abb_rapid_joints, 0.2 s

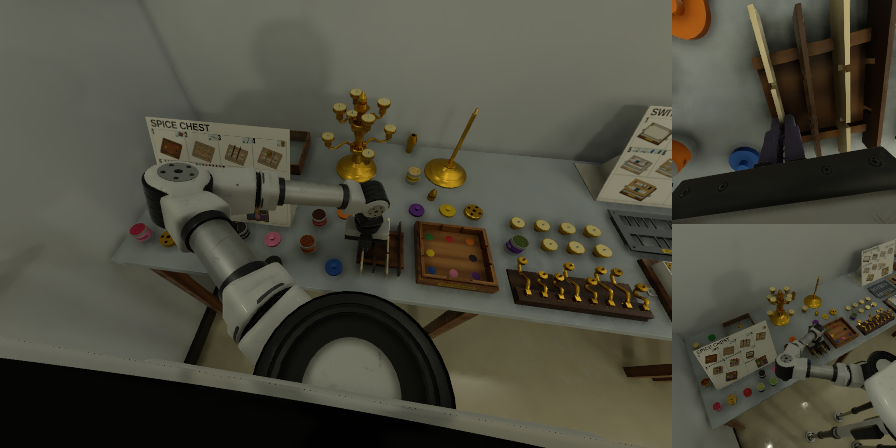R joints -58 91 113 127 103 71 109, 599 -22 31, 0 -1 -100, 0 -100 1, 4. Torso joints 685. Base. Head 8 56. Camera 240 10 684, 55 8 -83, 14 -99 0
MoveAbsJ [-58.0,91.4,113.1,127.2,103.0,70.6,109.1], vmax, fine, tool0;
g_MoveTo 4.3;
Set_torso [685.2];
Set_base [0.0,0.0,0.0];
Set_head [8.0,56.4];

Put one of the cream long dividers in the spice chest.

MoveAbsJ [-58.1,91.8,112.6,127.5,102.4,70.9,109.2], vmax, fine, tool0;
g_MoveTo 0.0;
